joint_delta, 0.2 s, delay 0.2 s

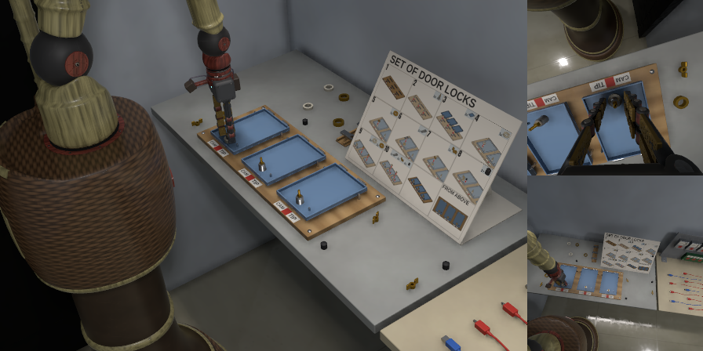R joints -26 18 46 106 0 9 25, 394 175 871, 0 0 -100, 0 100 0, 37. Torso joints 349. Base. Camera 86 -1443 1959, 19 77 -61, 95 -31 -10

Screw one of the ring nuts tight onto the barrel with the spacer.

R455454458513497576436508
